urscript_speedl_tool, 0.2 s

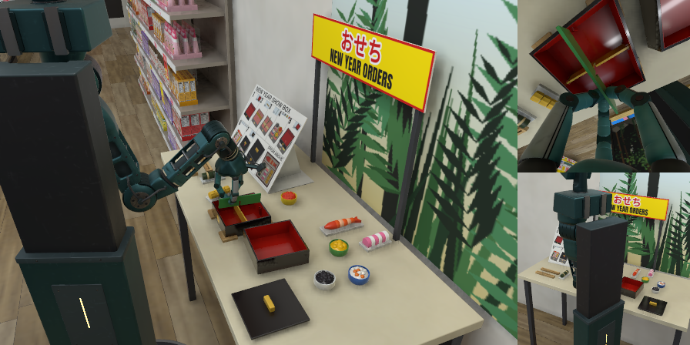R -101 715 1103, -8 100 -4, -63 -8 -78, 0, tips 0 -7 151, 10 6 152, -6 3 151. Base. Camera 810, -1 49 87, 100 2 0

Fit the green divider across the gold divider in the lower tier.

speedl(in_tool([-0.001, -0.011, 0.017, -0.16, 0.19, -0.01]), a=5)
rq_move(246)
set_thumb([0.000, 0.000, 0.000])
set_index([0.000, 0.000, 0.000])
set_middle([0.000, 0.000, 0.000])
set_base([0.000, 0.000, 0.00])
